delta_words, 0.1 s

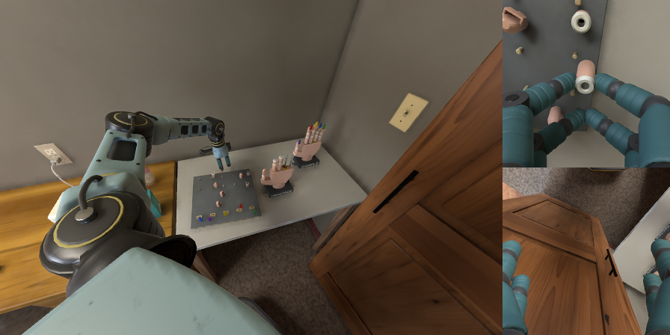R 365 46 67, 0 100 0, -78 0 63, 112, tips 19 -66 131, 19 66 131, -19 66 131, -19 -66 131. L -130 576 581, 9 100 3, -28 -1 96, 12, tips 18 13 130, 19 -15 130, -19 -6 127, -19 6 127. Base. Head 39 46. Camera 651, 0 72 70, 100 0 0

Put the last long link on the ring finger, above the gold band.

R right 0 tipaway 0 L right 35 up 40 near 10 tipaway 0 close 12t500491496i500515494m500507496r500493496 B500500500 E499500
